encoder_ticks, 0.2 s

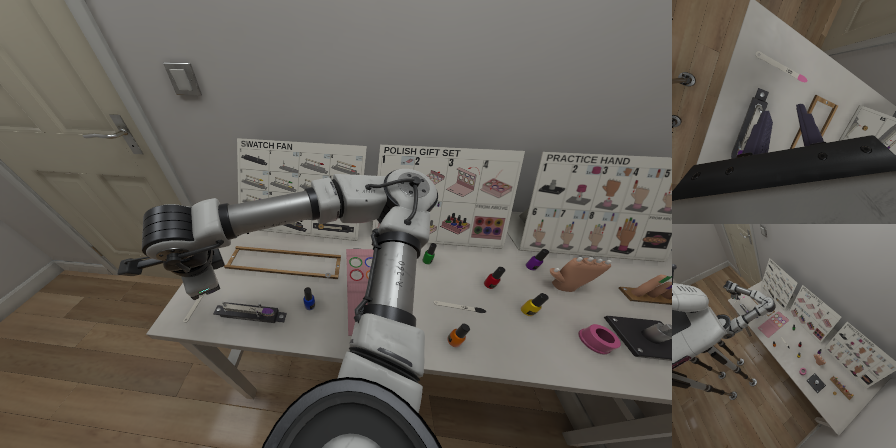R joints 15 102 -78 133 -93 82 -12, 492 342 117, 23 30 -93, 70 61 37, 35. Torso joints 527. Base. Camera 253 13 545, 73 11 -67, 15 -99 0
2215,3211,1162,3556,988,2979,1917,35,527,0,0,2048

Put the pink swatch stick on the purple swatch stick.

2178,3216,1146,3517,984,2968,1767,37,527,0,0,2048
